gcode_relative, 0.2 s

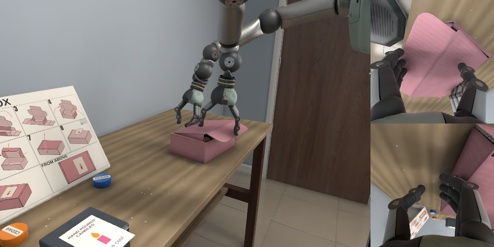R 687 -43 81, 20 35 -91, -98 6 -19, 29, tips 0 -24 145, 23 23 147, 0 23 146, -23 23 146. L 505 56 121, 11 2 -99, 96 24 11, 112, tips 0 65 145, 23 -64 147, 0 -64 147, -23 -64 147. Base. Camera 243 956 423, 38 -87 -30, -91 -41 2

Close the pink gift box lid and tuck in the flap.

T1 G91 G1 X0.0 Y0.0 Z0.0 A0.0 B0.0 C0.0 S31.5
T1 M100 (middle) 0.0 1.0 0.6
T2 G91 G1 X-4.5 Y0.1 Z-17.7 A0.8 B-3.1 C0.2 S112.2
